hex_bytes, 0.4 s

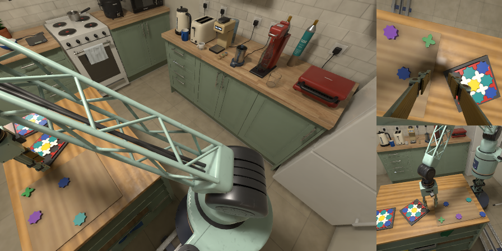R -767 741 294, -3 100 0, -74 -2 68, 60. Base. Camera 821, 0 81 58, 100 0 0

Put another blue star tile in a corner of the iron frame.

7573988587F3807929A86800800800
